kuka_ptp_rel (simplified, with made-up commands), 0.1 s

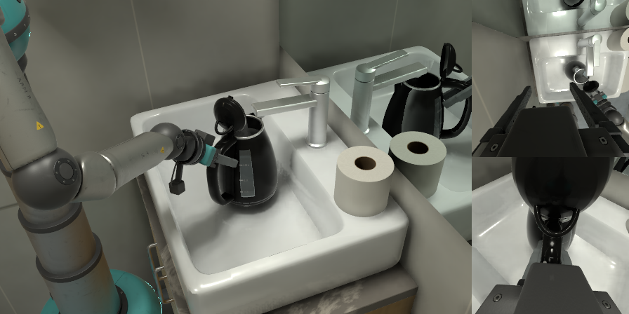R joints 8 36 -50 92 16 -27 19, 401 -86 184, 60 39 -70, 56 -83 1, 26. L joints 77 12 -42 54 50 -115 27, 541 128 521, 0 0 -100, 0 -100 0, 80. Torso joints 460. Camera 170 -913 904, 23 74 -64, 94 -34 -6

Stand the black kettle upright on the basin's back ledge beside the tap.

R: PTP_REL {A1 -1.48, A2 -2.71, A3 1.03, A4 1.32, A5 -3.22, A6 -2.58, A7 0.76}
R: GRIP(0.0)
L: PTP_REL {A1 0.05, A2 -0.06, A3 -0.03, A4 -0.17, A5 -0.02, A6 0.06, A7 -0.07}
